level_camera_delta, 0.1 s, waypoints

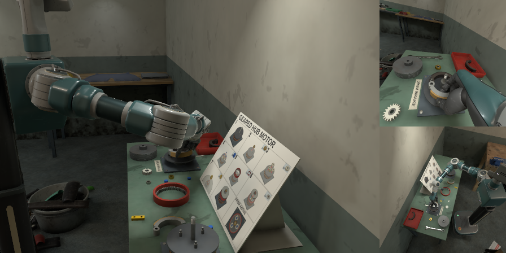R -42 512 1192, -42 90 11, 21 -3 98, 3, tips 15 33 124, 16 58 126, 7 45 63, -10 43 56, -22 42 51. Base. Camera 585, 0 32 95, 100 -1 0

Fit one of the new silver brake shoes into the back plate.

R501510502500495499497t503525490i506473487m500500500r500499500l501499500 B500500500
